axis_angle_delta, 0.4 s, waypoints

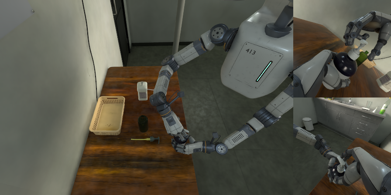R 390 -85 906, -39 22 -89, 49 87 -1, 60, tips 15 10 124, 24 84 125, 6 84 125, -10 40 66, -22 39 60. L 392 -98 809, -5 -96 -27, -100 7 -5, 54, tips 15 -10 124, 21 -79 125, 4 -79 125, -13 -82 121, -28 -83 109. Camera 747 59 1592, -43 -48 -76, -72 69 -3

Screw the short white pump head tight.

right position: 0.2 0.1 0.2; rotation: -0.04 -0.21 0.98 43.5; gripper: 6.0; thumb: 0.0 0.0 0.0; index: 0.0 0.0 0.0; middle: 0.1 0.0 0.0; ring: 0.0 0.0 0.0; little: 0.0 0.0 -0.1
left position: 0.0 0.1 -0.2; rotation: 0.14 0.98 0.10 0.4; gripper: 3.9; thumb: 0.1 -2.8 -0.4; index: 0.0 1.3 -0.1; middle: 0.0 0.8 -0.2; ring: 0.0 0.4 -0.1; little: 0.0 0.1 0.0
